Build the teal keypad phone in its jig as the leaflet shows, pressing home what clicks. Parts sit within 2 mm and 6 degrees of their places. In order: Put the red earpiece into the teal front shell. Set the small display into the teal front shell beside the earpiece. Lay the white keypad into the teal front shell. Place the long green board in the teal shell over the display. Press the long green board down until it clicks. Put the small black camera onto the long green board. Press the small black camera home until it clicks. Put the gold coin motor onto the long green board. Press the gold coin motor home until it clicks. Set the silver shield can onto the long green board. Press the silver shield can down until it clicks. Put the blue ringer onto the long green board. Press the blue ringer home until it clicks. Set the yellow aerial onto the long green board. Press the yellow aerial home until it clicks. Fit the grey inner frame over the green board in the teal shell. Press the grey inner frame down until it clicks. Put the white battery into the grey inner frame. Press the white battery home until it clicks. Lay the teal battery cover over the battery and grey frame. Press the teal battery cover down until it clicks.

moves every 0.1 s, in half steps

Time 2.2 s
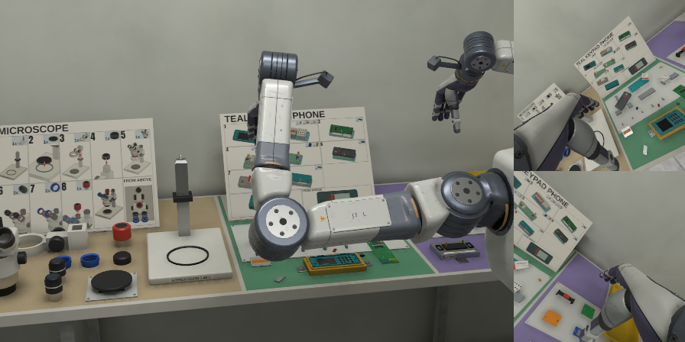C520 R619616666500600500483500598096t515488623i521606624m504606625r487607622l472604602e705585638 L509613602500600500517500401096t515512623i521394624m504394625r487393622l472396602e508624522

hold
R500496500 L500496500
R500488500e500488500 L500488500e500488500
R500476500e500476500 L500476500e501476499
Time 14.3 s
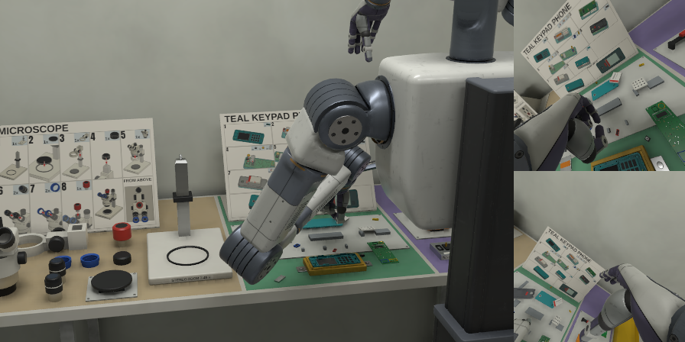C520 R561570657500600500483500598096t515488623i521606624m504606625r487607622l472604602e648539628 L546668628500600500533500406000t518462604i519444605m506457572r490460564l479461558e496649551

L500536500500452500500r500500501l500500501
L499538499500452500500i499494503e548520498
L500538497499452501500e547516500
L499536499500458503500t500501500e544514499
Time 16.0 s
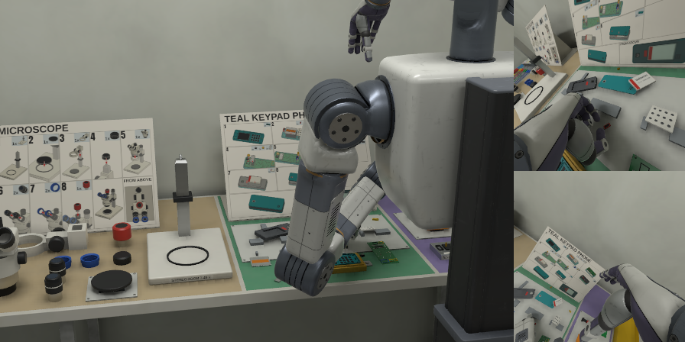C520 R561570657500600500483500598096t515488623i521606624m504606625r487607622l472604602e648539628 L551683638509598516589500454005t517467606i518438608m506456575r490460566l479461560e523657552

L505524509
L500524500
L499518499
L499510499
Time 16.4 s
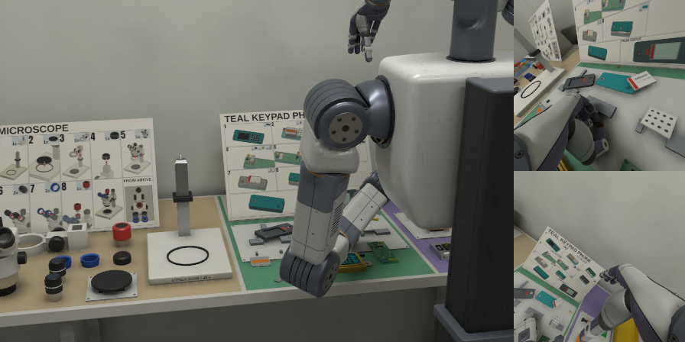C520 R561570657500600500483500598096t515488623i521606624m504606625r487607622l472604602e648539628 L552687639509598519590500457005t517467606i518438608m506456575r490460566l479461560e525658551

hold
hold
Lt500495500i501505500
hold
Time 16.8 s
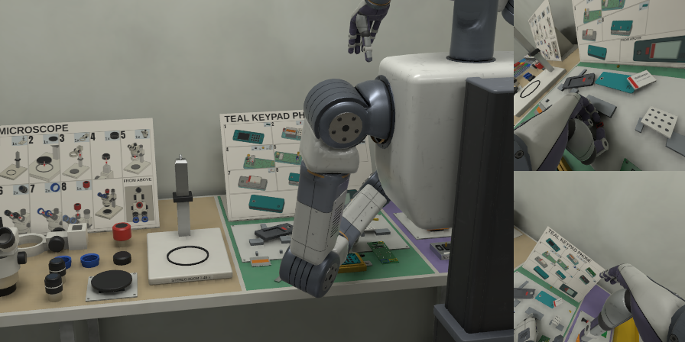C520 R561570657500600500483500598096t515488623i521606624m504606625r487607622l472604602e648539628 L552688639509598519590500457002t518465606i519441608m506456575r490460566l479461560e525658551

Li500505500
Li500505500
Li500505500
Lt500504500i500501500
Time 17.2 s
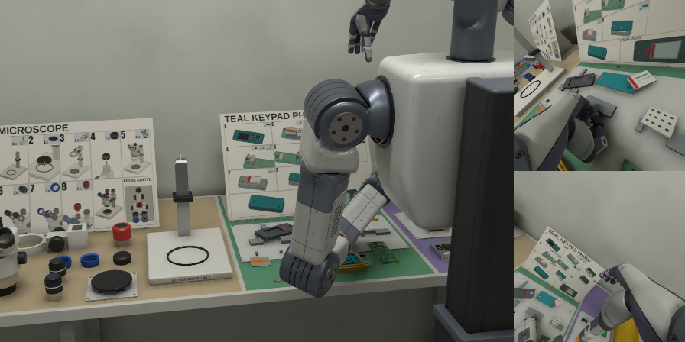C520 R561570657500600500483500598096t515488623i521606624m504606625r487607622l472604602e648539628 L552688639509598519590500457000t518463607i519445608m506456575r490460566l479461560e525658551

Lt500501498i500502498m500500498r500500499l500500499
Li500501498m500500497r500500497l501500497
Lt500498499i500502499m500500497
Lm500500497r500500497
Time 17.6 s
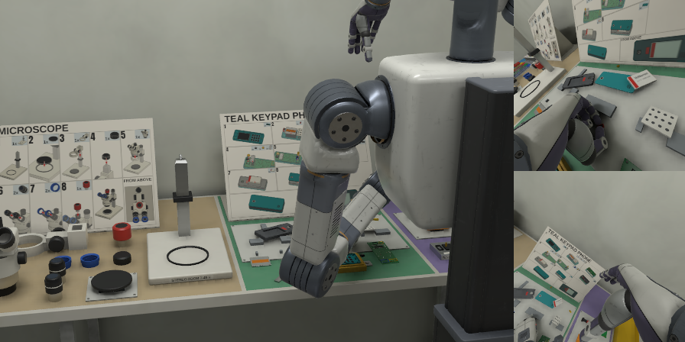C520 R561570657500600500483500598096t515488623i521606624m504606625r487607622l472604602e648539628 L552688639509598519590500457000t517464605i519446607m506456572r490460564l479461557e525658551

Lm500500497r500499498l500499498
Lm500500497r500499498
hold
hold
L500492500
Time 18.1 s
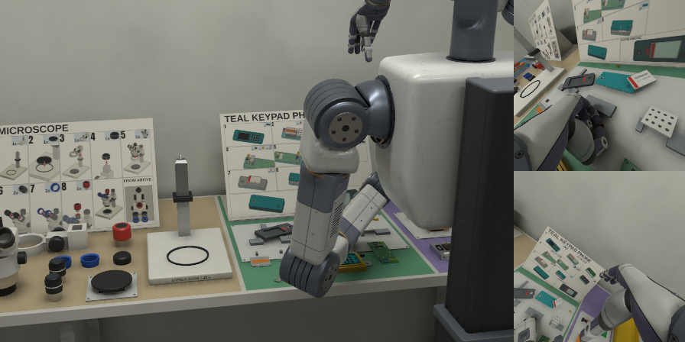C520 R561570657500600500483500598096t515488623i521606624m504606625r487607622l472604602e648539628 L552688639509598519590500457000t518464606i519446608m507456568r490459561l479460555e525658551

L499482496500498500500
L490472484501488501500e499500499
L480468464503478503500e499504487
L464470443506466506500e499506467
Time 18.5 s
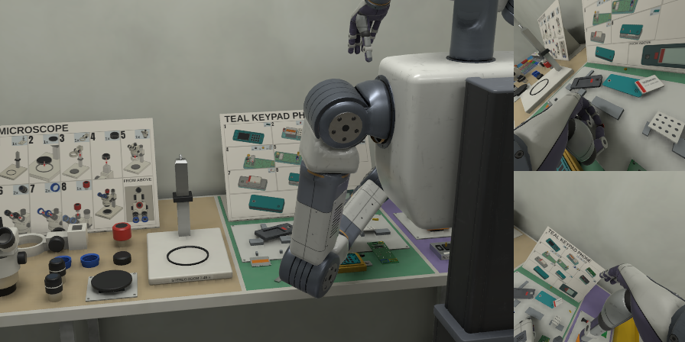C520 R561570657500600500483500598096t515488623i521606624m504606625r487607622l472604602e648539628 L550683636507598520593501464000t518464606i519446608m507456568r490459561l479460555e525658550

L453476426506460506500e498508452
L448484417504458507500e498508446
L448488414504456507500e517510434
L451494420505456509500e548508423
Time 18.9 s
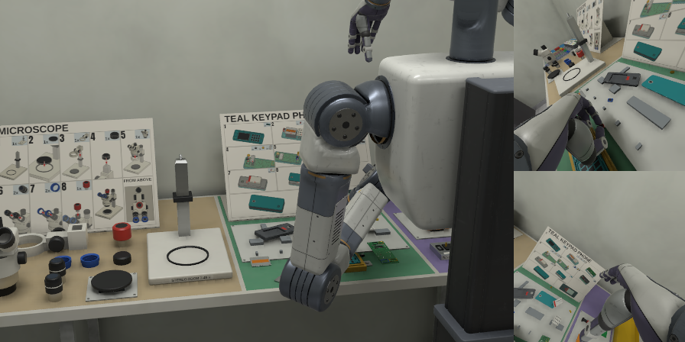C520 R561570657500600500483500598096t515488623i521606624m504606625r487607622l472604602e648539628 L539679620496597525600506492000t518464606i519446608m507456568r490459561l479460555e525660538

L456498426504456510500e565504424
L469506444501460510500e563500448
L480512464501466507500e554498470
L490510484500480506500e533498488
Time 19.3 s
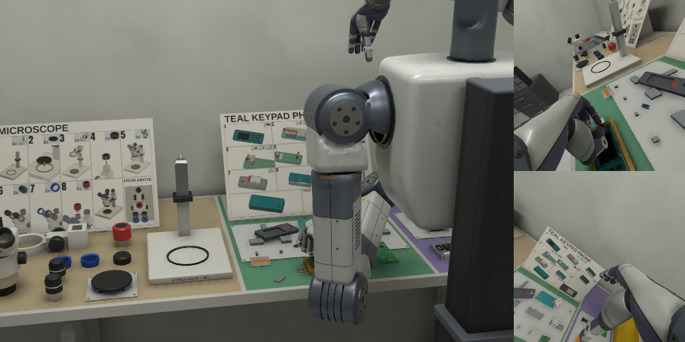C520 R561570656500600500483500598096t515488623i521606624m504606625r487607622l472604602e648539628 L532679608485596524598511518000t518464606i519446608m507456568r490459561l479460555e537660526

L496504496
hold
hold
hold
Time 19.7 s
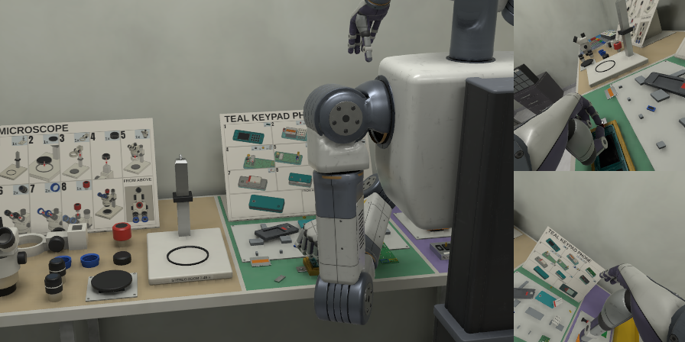C520 R561570657500600500483500598096t515488623i521606624m504606625r487607622l472604602e648539628 L531680607481596523596513524000t518464606i519446608m507456568r490459561l479460555e539660526

L499500501503500492500
L497500503503502483500
L496500501503502480500
L497502500503502483500
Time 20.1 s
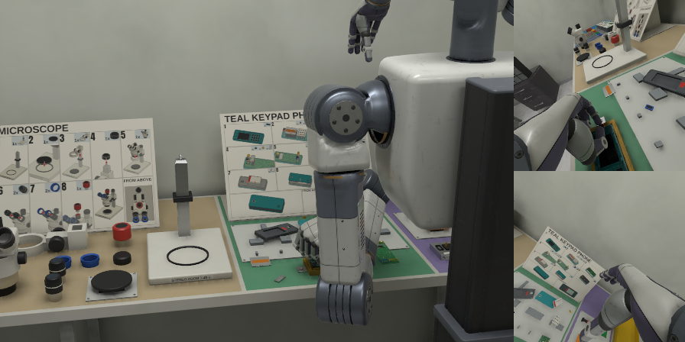C520 R561570657500600500483500598096t515488623i521606624m504606625r487607622l472604602e648539628 L531680607492596525597502523000t518464606i519446608m507456568r490459561l479460555e539660525

L499508499503502489500
L500514500
L500516500
L500512500
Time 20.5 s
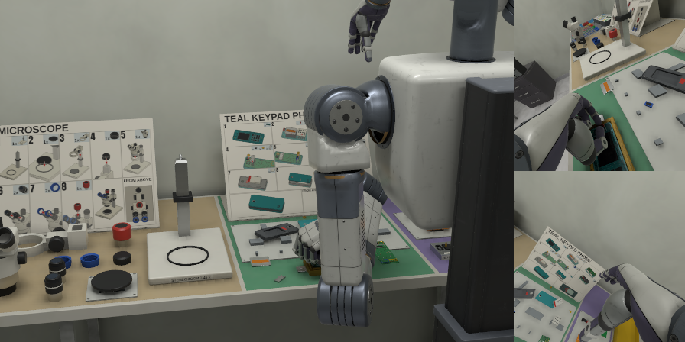C520 R561570657500600500483500598096t515488623i521606624m504606625r487607622l472604602e648539628 L531683607495596526598499522000t518464606i519446608m507456568r490459561l479460555e539660523

L500508500
hold
hold
hold
L500498500t500499500
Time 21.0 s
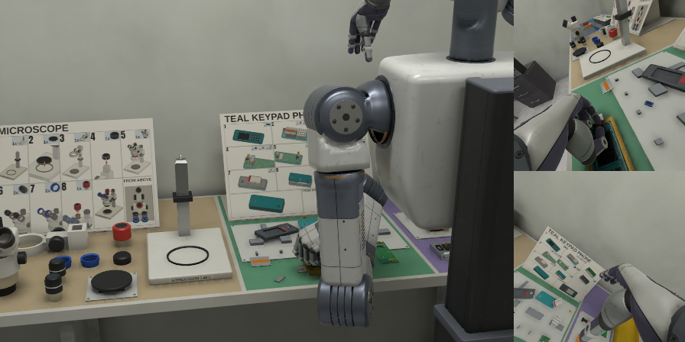C520 R561570657500600500483500598096t515488623i521606624m504606625r487607622l472604602e648539628 L531683607495596526597499522000t518464606i519446608m507456568r490459561l479460555e539660523

Lt500499500i500501500
L500496500t500502500i500498500
L500496500t500505500i499495500
L500492500t500504500i499494500
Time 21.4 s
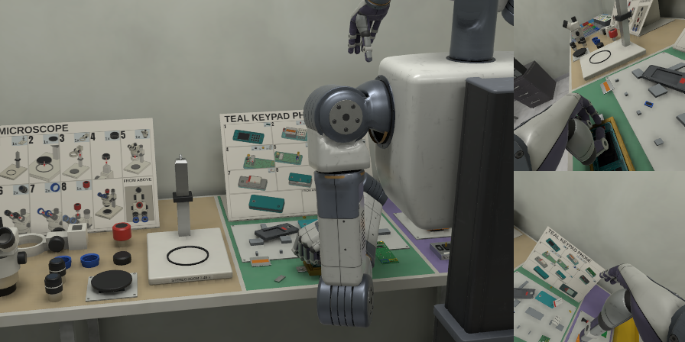C520 R561570657500600500483500598096t515488623i521606624m504606625r487607622l472604602e648539628 L531683607495596526598499522003t517467606i519443608m507456568r490459561l479460555e539660523

L500486500t500501500i499495500m500500502r500500502l500500502
L500482497r500501503
L501484496i500498500m500500502
L504488490m500500502r500500502l500500502
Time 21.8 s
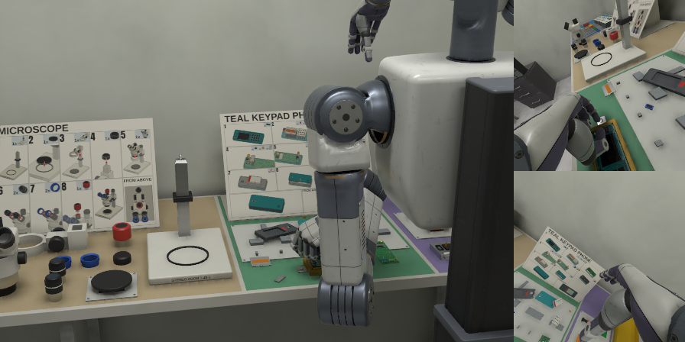C520 R561570657500600500483500598096t515488623i521606624m504606625r487607622l472604602e648539628 L531679607495596526598499522005t517467606i518439608m507456570r490460564l478460557e539660523

L504490487t500500501m500500502r500500502
L502494490m500500502
Lm500500502
Ll501501501
Lm500500502
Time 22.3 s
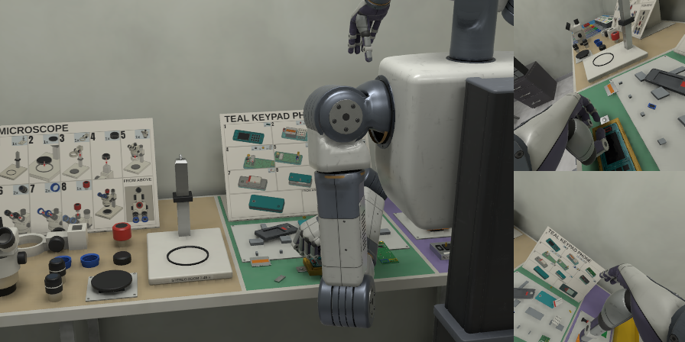C520 R561570657500600500483500598096t515488623i521606624m504606625r487607622l472604602e648539628 L531678605495596526597499522005t517467607i518439608m507456573r490460566l479461559e540659522

hold
hold
L500490500499508499500t499512500i498488500
L497480500497518500500t498517501i498483500e473502501
L489478503494532500500t497513500e453502495
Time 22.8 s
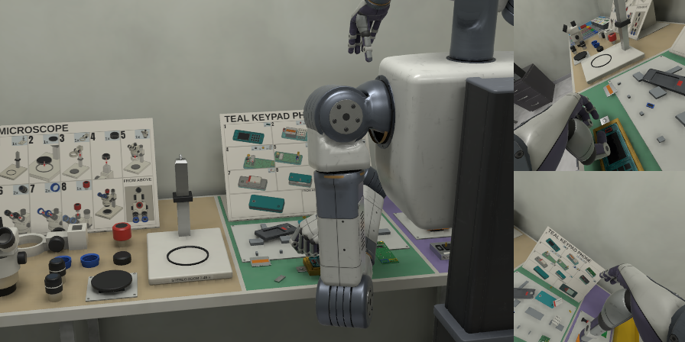C520 R561570657500600500483500598096t515488623i521606624m504606625r487607622l472604602e648539628 L531676605497597525599499517019t517476607i517429608m507456574r490460566l479461560e538660522

L483482505494546500500t498508500e439498489
L479488507493558498500e423494480
L476494507492568500500t501502500e407488475
L474498508491572503500e397480474
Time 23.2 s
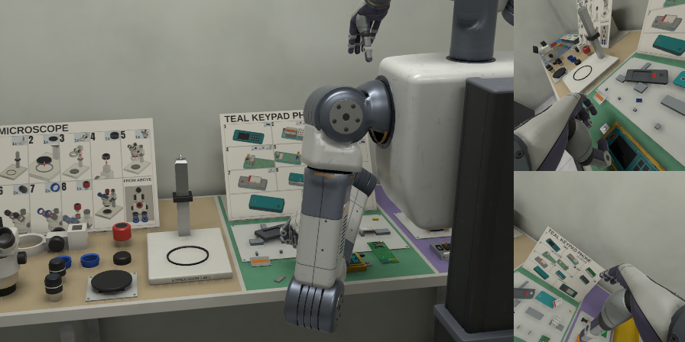C520 R561570657500600500483500598096t515488623i521606624m504606625r487607622l472604602e648539628 L528674606505598521599498484030t515484607i516422608m507456574r490460566l479461560e522658519

L474500508493572504500e393472475
L474500508491572505500e390462478
L474500508494572506500e391454482
L476502509494572506500e391446485
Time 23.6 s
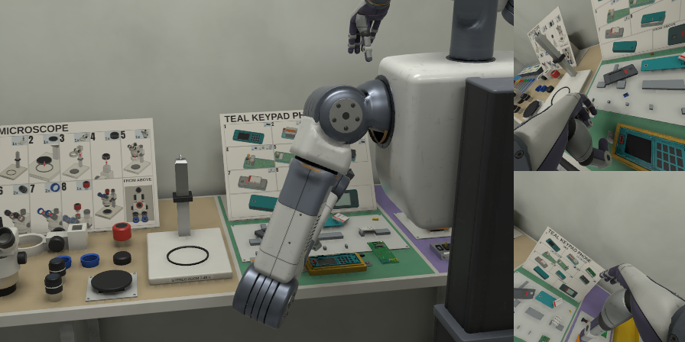C520 R561570657500600500483500598096t515488623i521606624m504606625r487607622l472604602e648539628 L522674607510599509573499432030t516484607i516422608m507456574r490460566l479461560e500651515

L476504509496572507500e390436489
L476502509496572507500
L476504507496572507500
L476504507498572507500
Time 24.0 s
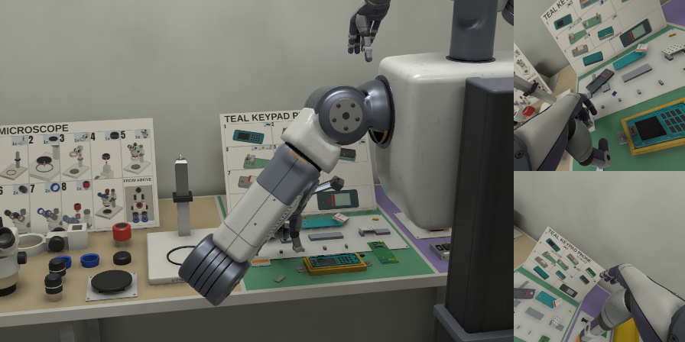C520 R561570657500600500483500598096t515488623i521606624m504606625r487607622l472604602e648539628 L518674609508600502536499407030t516484607i516422608m507456574r490460566l479461560e478637514

L476506507500574508500
L479506507500574508500
L479506507501574510500
L476506507503572509500
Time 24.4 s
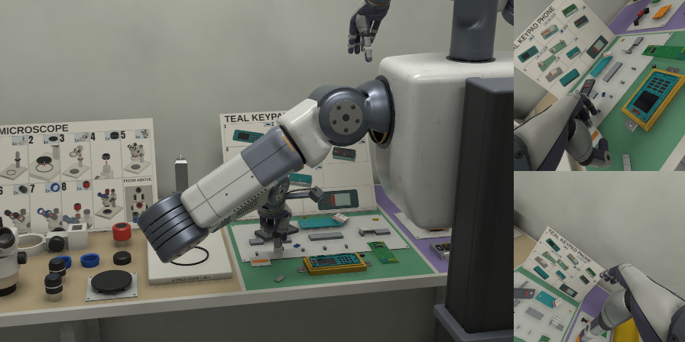C520 R561570657500600500483500598096t515488623i521606624m504606625r487607622l472604602e648539628 L513675610500600499477499403030t516484607i516422608m507456574r490460566l479461560e462618518

L476506507504572507500
L474508505506572506500
L474508505506572506500
L474508505506572506500
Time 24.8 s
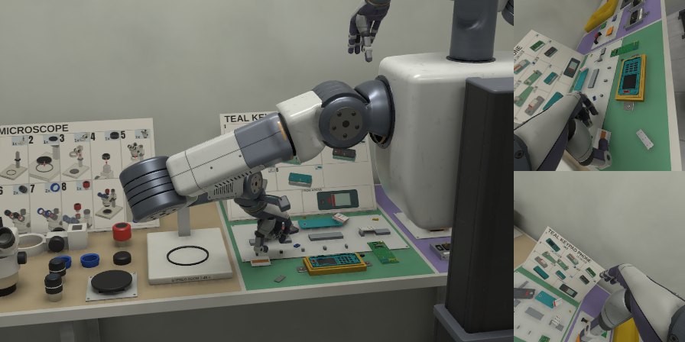C520 R561570657500600500483500598096t515488623i521606624m504606625r487607622l472604602e648539628 L508677611495600503437499422030t516484607i516422608m507456574r490460566l479461560e454605525

L477508505507572504500
L480508505508570503500
L480510505507564502500
L483512505507552502500
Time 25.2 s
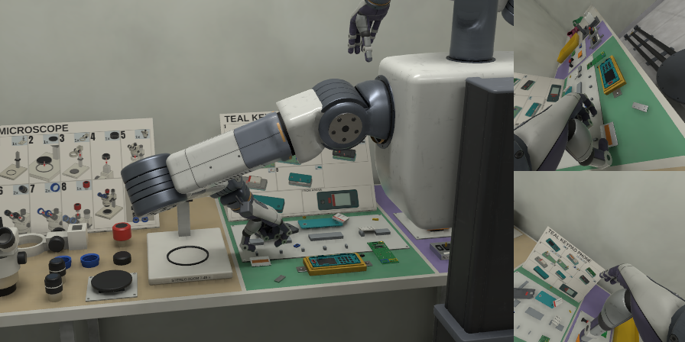C520 R561570657500600500483500598096t515488623i521606624m504606625r487607622l472604602e648539628 L503678613496599511406500467030t516484607i516422608m507456574r490460566l479461560e454606529

L484514504506538500500
L491510503503522500500
L496504501
hold
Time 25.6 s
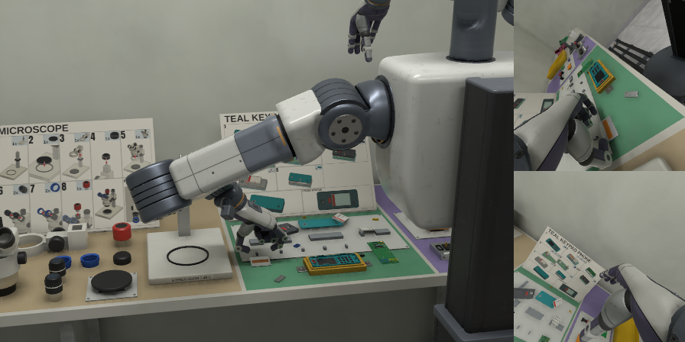C520 R561570657500600500483500598096t515488623i521606624m504606625r487607622l472604602e648539628 L501680614498599515401500485030t516484607i516422608m507456574r490460566l479461560e456609532

hold
hold
L500514503
L499528504
L500532506
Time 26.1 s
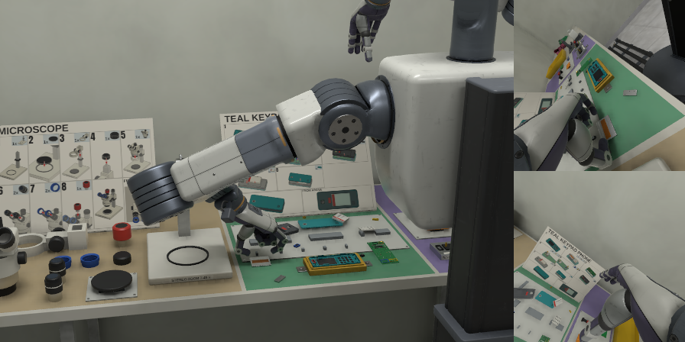C520 R561570657500600500483500598096t515488623i521606624m504606625r487607622l472604602e648539628 L501683614498599515401500484030t516484607i516422608m507456574r490460566l479461560e457611532

L499526504
L499520504
L499518501
hold
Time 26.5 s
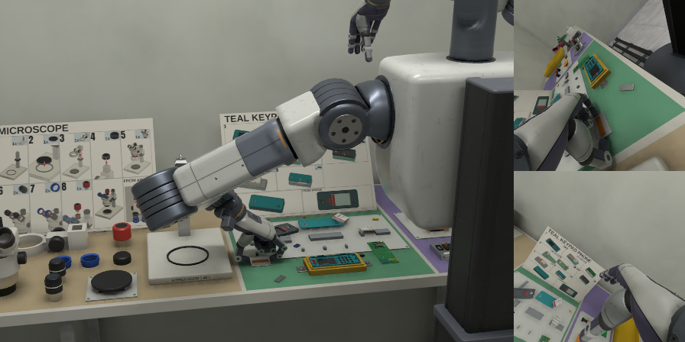C520 R561570657500600500483500598096t515488623i521606624m504606625r487607622l472604602e648539628 L500688615498599515401500484030t516484607i516422608m507456574r490460566l479461560e458614533

L500504500
hold
hold
Lt500497499i500505500
Lt500496499
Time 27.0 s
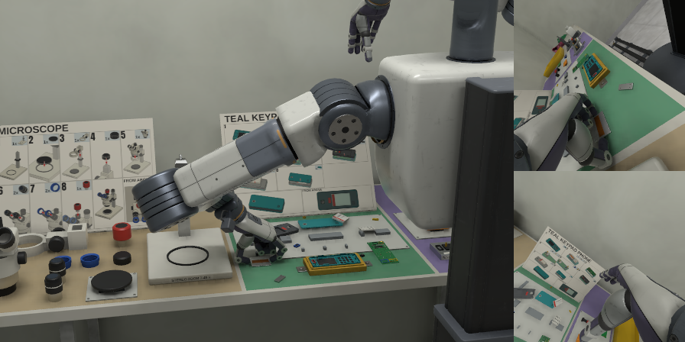C520 R561570657500600500483500598096t515488623i521606624m504606625r487607622l472604602e648539628 L500688615498599515401500484028t516483607i516424608m507456574r490460566l479461560e458614533

Lt501495500i501505500
Lt500499500i500501500
Lt500498500i500503499m500500498r500500499l500500499
Lt500497499m500500497r500500497l500500497
Li501504499m500500497
Lm500500497r500500497
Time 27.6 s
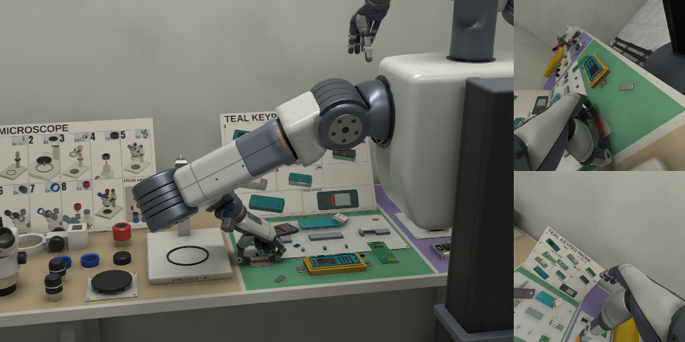C520 R561570657500600500483500598096t515488623i521606624m504606625r487607622l472604602e648539628 L500688615498599515401500484026t516481607i516426608m507456572r490460564l479461557e458614533

Lm500500497r500500497l501499498
Lm500500497l501499498
Lt500497499m500500497r500499498l500499498
L500500500
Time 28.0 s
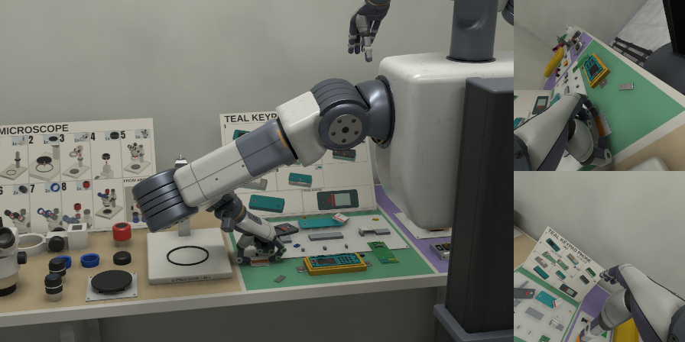C520 R561570657500600500483500598096t515488623i521606624m504606625r487607622l472604602e648539628 L500688615498599515401500484026t516481607i517426608m507456568r490460561l479460555e458614533

L500492500
L503482500499500501500m500500499r500499499l500500499
L514466500496500501500
L530458496492500500500
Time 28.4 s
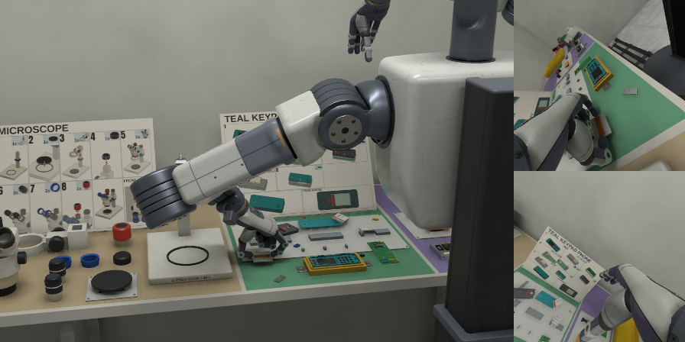C520 R561570657500600500483500598096t515488623i521606624m504606625r487607622l472604602e648539628 L502683615497599513401499484025t516481606i517425608m507456567r490459560l478460554e457613533

L548462492492500500500
L565474490492500500500
L575484489490500498500
L578490489489498500500
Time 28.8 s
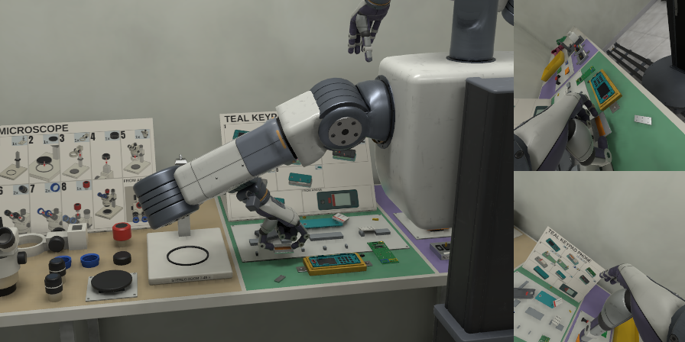C520 R561570657500600500483500598096t515488623i521606624m504606625r487607622l472604602e648539628 L516678612498600506401499484025t516481606i517425608m507456567r490459559l478460554e458614536

L578496489489498500500
L579498487492500500500
L579500487492500500500
L575504489492500500500
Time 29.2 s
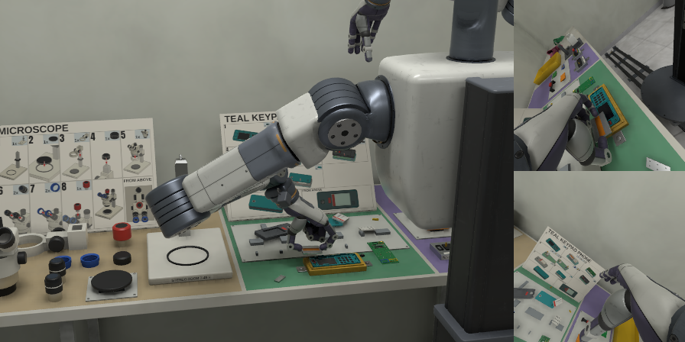C520 R561570657500600500483500598096t515488623i521606624m504606625r487607622l472604602e648539628 L532678609497600499401497484025t516481606i517425608m507456567r490459559l478460554e463621542

L558508491490500498500
L540512492490500498500
L520510498494498500500
hold
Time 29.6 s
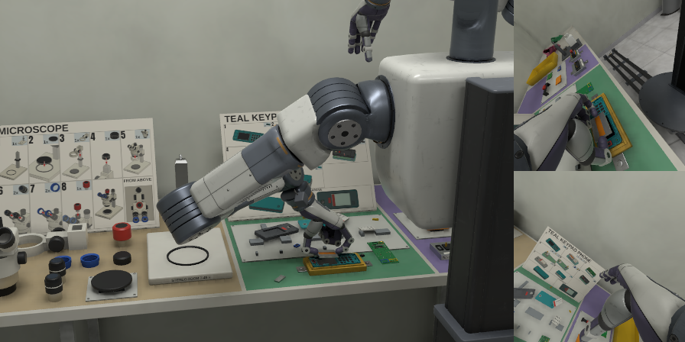C520 R561570657500600500483500598096t515488623i521606624m504606625r487607622l472604602e648539628 L539680608498600493401496483025t516481606i517425608m507456567r490459559l478460554e467626546

hold
hold
hold
L499508501509504497500
L499518501513506496500
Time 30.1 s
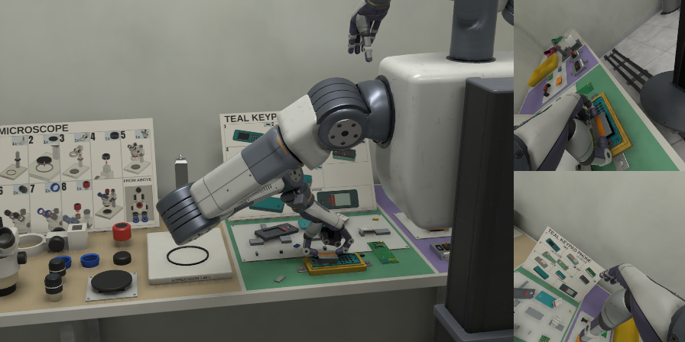C520 R561570657500600500483500598096t515488623i521606624m504606625r487607622l472604602e648539628 L539681608498600495401497484025t516481606i517425608m507456567r490459559l478460554e467626545

L499520499510504496500
L499514499
hold
L501504499
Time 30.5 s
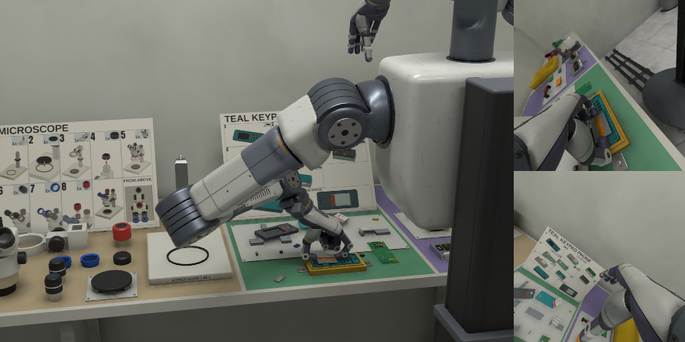C520 R561570657500600500483500598096t515488623i521606624m504606625r487607622l472604602e648539628 L539683608500600500401500486025t516481606i517425608m507456567r490459559l478460554e467626543

hold
hold
hold
L500498500t500499500i500502500
Lt499500500i500501500
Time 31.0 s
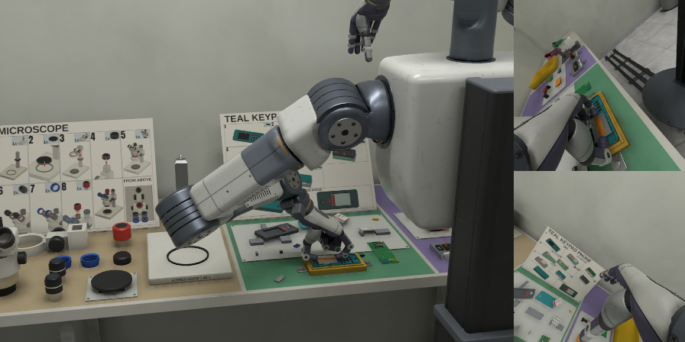C520 R561570657500600500483500598096t515488623i521606624m504606625r487607622l472604602e648539628 L539684608500600500401500486025t516481606i517425608m507456567r490459559l478460554e467627543

L500496500t499502501i500498500
L500496500t499504501i500496499
L500492500t500503501m500500501r500500501l500500501
L500486500t500502500m500500504r500501503l500500502
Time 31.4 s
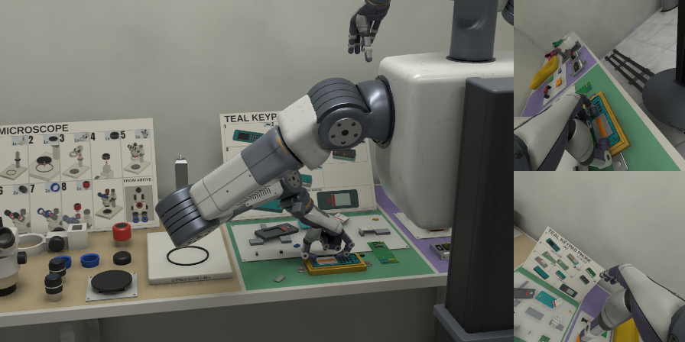C520 R561570657500600500483500598096t515488623i521606624m504606625r487607622l472604602e648539628 L539683608500600500401500486029t515484607i517423608m507456567r490459559l478460554e467626543

L500478500i499499500m500500505r500501505l500500503
L500474500m500500505r500501505l500500503
L499482501m500500504r500500502
L500492500r500500502l500500502
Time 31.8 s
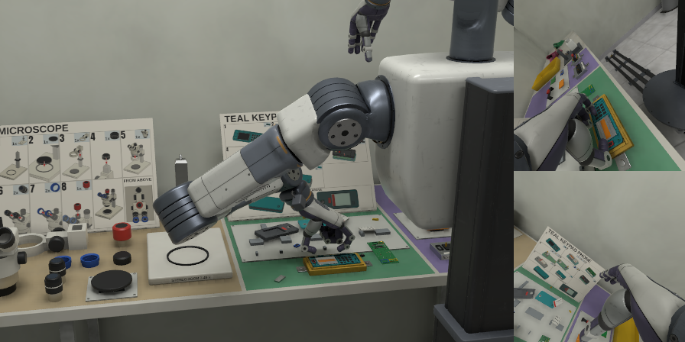C520 R561570657500600500483500598096t515488623i521606624m504606625r487607622l472604602e648539628 L539678608500600500401500486031t515485607i516421607m507456573r491460565l478460557e465625544

L500498500l501501502
hold
hold
L504484507497502500500
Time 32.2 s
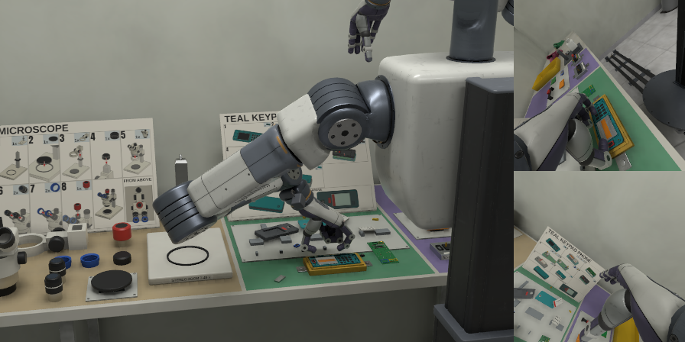C520 R561570657500600500483500598096t515488623i521606624m504606625r487607622l472604602e648539628 L539678608500600500401500486031t515485607i516421607m507456574r491460566l479461559e465625544

L511472520493502498500
L526472544490504498500
L538484569489504497500
L552494589489504497500
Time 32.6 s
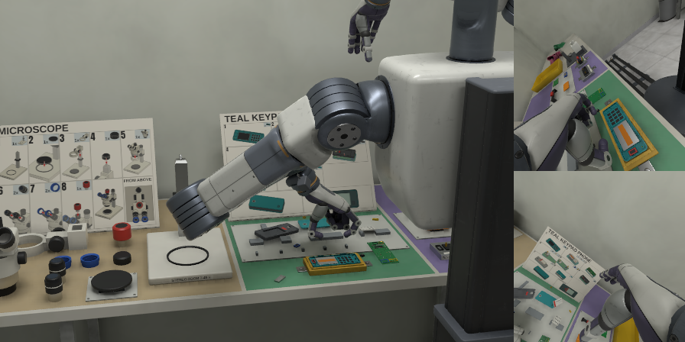C520 R561570657500600500483500598096t515488623i521606624m504606625r487607622l472604602e648539628 L545673618502600493401501488031t515485607i516421607m507456574r491460566l479461559e471628554

L557502597490502498500
L560504600490502498500
L559506599490502498500
L559510599490504498500
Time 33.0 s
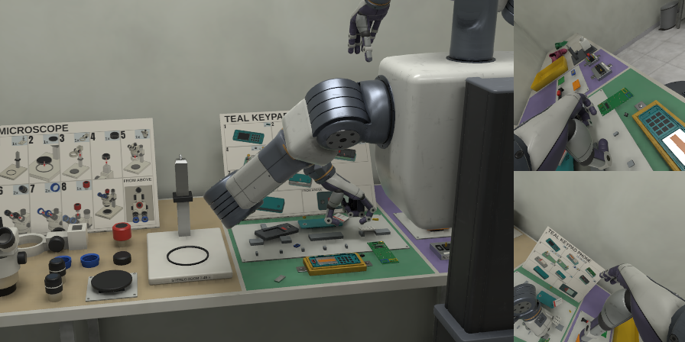C520 R561570657500600500483500598096t515488623i521606624m504606625r487607622l472604602e648539628 L557674639503599485400501490031t515485607i516421607m507456574r491460566l479461559e487631576

L557512597490504498500
L553514590490502498500
L547514577492502500500
L534516556492502500500
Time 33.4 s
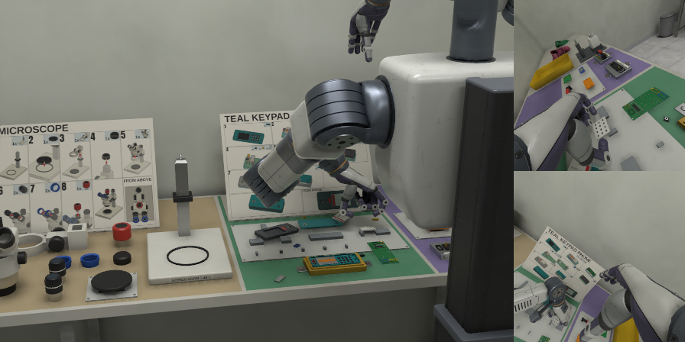C520 R561570657500600500483500598096t515488623i521606624m504606625r487607622l472604602e648539628 L568677656503597477400502493031t515485607i516421607m507456574r491460566l479461559e507627594

L522516534493502498500
L510512516
hold
L497502500500500500500
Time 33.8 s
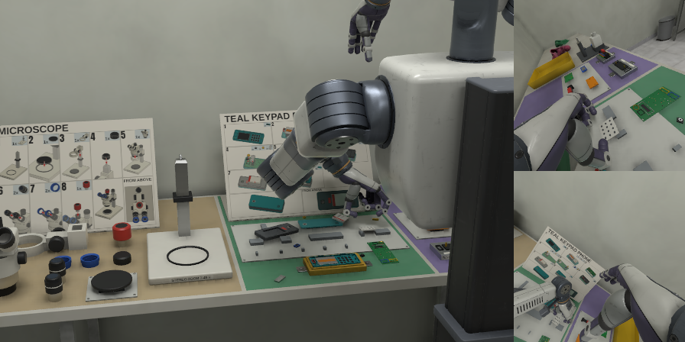C520 R561570657500600500483500598096t515488623i521606624m504606625r487607622l472604602e648539628 L570679659504597474400502494031t515485607i516421607m507456574r491460566l479461559e514624599

hold
hold
hold
L500514497
L499526493
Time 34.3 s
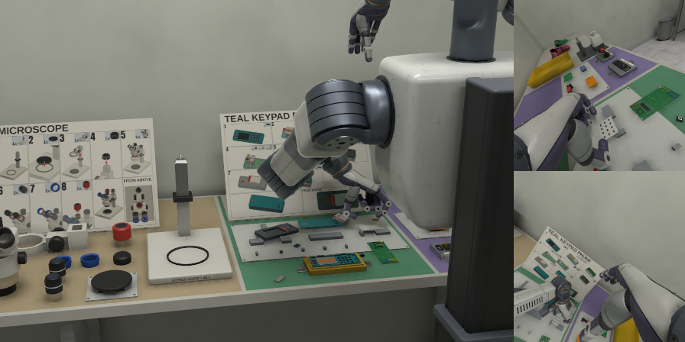C520 R561570657500600500483500598096t515488623i521606624m504606625r487607622l472604602e648539628 L570680659504597474400502494031t515485607i516421607m507456574r491460566l479461559e515624599

L499530490
L502526493
L502522493
L501518496
